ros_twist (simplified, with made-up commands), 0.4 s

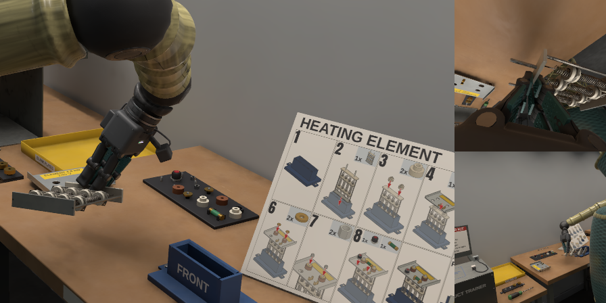R 630 -66 111, -44 25 -86, -78 -58 23, 5. Camera 169 -1254 646, 49 80 -34, 86 -50 9

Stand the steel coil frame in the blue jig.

twist: {linear: {x: 0.017, y: -0.049, z: 0.036}, angular: {x: -0.29, y: 0.05, z: -1.17}}
gripper: {position: 0.000}
